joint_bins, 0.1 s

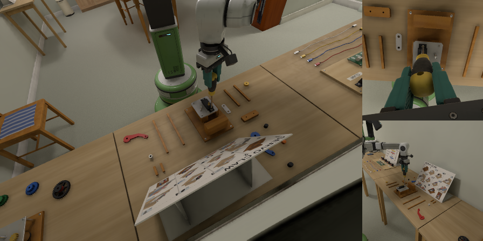R joints -81 81 89 111 -82 -94 117, 697 170 238, 0 0 -100, 54 -84 0, 31. Torso joints 499. Base. Camera 1143 68 648, -58 -6 -81, 11 98 -15

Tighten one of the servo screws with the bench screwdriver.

128 128 127 128 127 127 82 59 127 128 128 128
